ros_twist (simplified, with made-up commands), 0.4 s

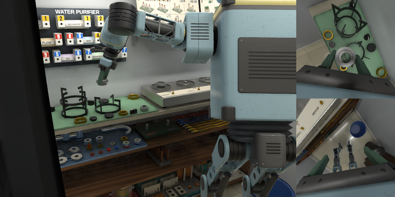R 310 -97 1053, 0 0 -100, 0 -100 0, 110. L 180 675 970, 5 34 -94, 99 -15 0, 59. Base. Camera -1009 421 1287, 95 2 -33, 2 -100 1

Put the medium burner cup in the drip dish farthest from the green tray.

right_twist: {linear: {x: 0.000, y: 0.000, z: 0.000}, angular: {x: 0.00, y: 0.00, z: 0.00}}
right_gripper: {position: 0.110}
left_twist: {linear: {x: 0.181, y: -0.233, z: -0.022}, angular: {x: 0.00, y: 0.01, z: -0.27}}
left_gripper: {position: 0.051}
cmd_vel: {linear: {x: 0.000, y: 0.000}, angular: {z: 0.000}}
